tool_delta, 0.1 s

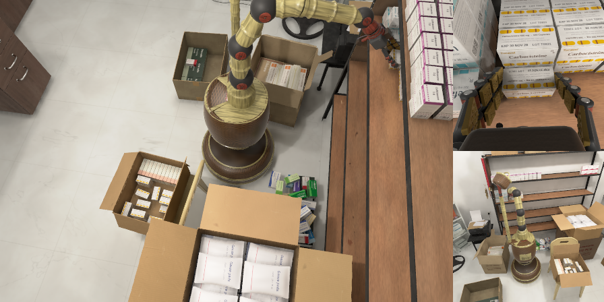R 704 1198 991, 71 68 -17, -22 -1 -98, 80. Base. Camera 2323, -5 91 41, 100 5 0

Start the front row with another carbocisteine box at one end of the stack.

R497500503500500499515 B500500500
